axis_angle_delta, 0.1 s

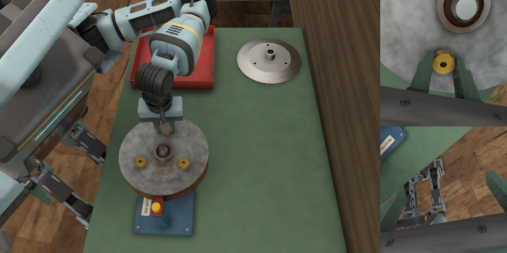R 355 -248 355, 0 0 -100, 0 -100 0, 110. L 383 145 153, 0 0 -100, -87 -50 0, 27. Base. Camera 712 -210 882, -31 45 -84, 87 49 -6

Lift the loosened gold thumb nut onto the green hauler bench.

right position: 0.0 0.0 0.0
left position: 0.0 0.1 0.1; rotation: 0.00 0.00 1.00 29.5; gripper: 0.0
base: 0.0 0.0 0.0
